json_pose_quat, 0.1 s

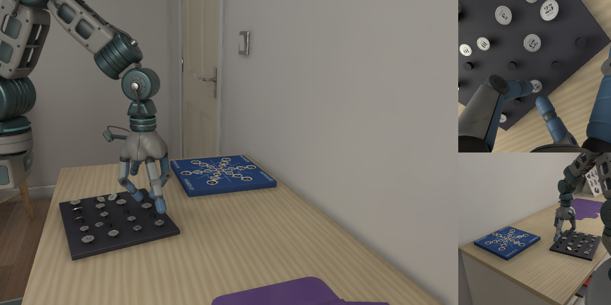R 450 -287 54, 0 -1 -100, 100 9 0, 13, tips 0 -16 158, 124 0 138, 0 16 157, -124 0 138. Base. Camera 321 -1077 403, 38 88 -29, 92 -39 3
{"arm": {"position": [0.450, -0.287, 0.054], "rotation": [0.002, 0.676, 0.737, -0.002], "gripper": 0.013, "thumb": [0.000, -0.016, 0.158], "index": [0.124, 0.000, 0.138], "middle": [0.000, 0.016, 0.157], "ring": [-0.124, 0.000, 0.138]}, "base": [0.000, 0.000, 0.000]}

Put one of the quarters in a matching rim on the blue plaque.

{"arm": {"position": [0.450, -0.287, 0.043], "ring": [-0.124, 0.000, 0.139]}}
